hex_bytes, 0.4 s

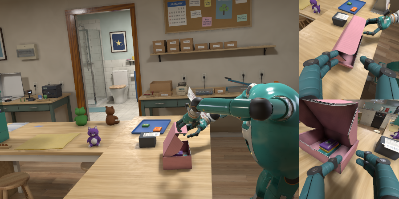R 193 621 1762, -85 40 -34, -43 -17 89, 33, tips 0 -25 145, 12 24 146, -12 25 147. L 160 486 1485, -20 70 69, 97 2 25, 52, tips 0 35 145, 12 -34 147, -12 -34 147. Base. Camera 732, -2 21 98, 100 8 0

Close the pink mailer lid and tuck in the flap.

81A8288578606BC6E4BD6800800800800800800800800800AAE81AA9067D6778FA95E800800800800800800800800800800800800
